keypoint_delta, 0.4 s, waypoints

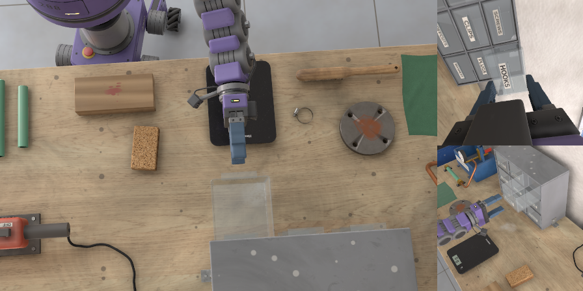R 47 1192 207, 7 0 -100, -1 -100 0, 62. Camera 2342, 0 98 19, 100 0 0

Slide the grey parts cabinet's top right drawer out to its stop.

R499499544498534500497469498
